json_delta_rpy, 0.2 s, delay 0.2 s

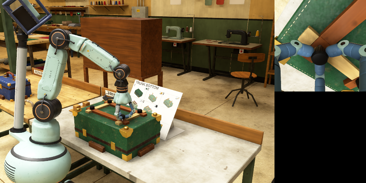R 218 -306 196, -1 0 -100, 97 23 -1, 22, tips 0 -20 131, 17 9 131, -16 8 132. Base. Camera -726 -1255 774, 71 63 -31, 66 -75 -1

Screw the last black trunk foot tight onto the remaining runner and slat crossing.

{"arm": {"position": {"x": 0.6, "y": 0.5, "z": -3.2}, "grip": 0.05}}
